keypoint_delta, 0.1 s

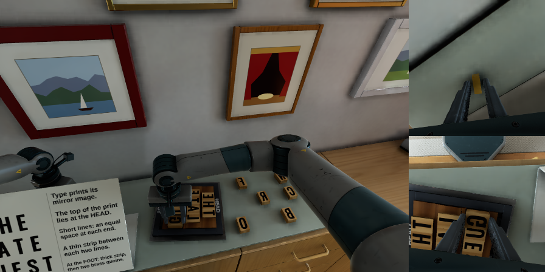R -101 654 350, 0 100 0, -100 0 -3, 49. L -505 676 415, 1 100 3, 97 0 -24, 27. Base. Camera 718, 0 62 78, 100 -1 0

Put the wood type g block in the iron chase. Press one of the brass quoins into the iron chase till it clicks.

R500501503492500500508500500 L500500500 B500500500
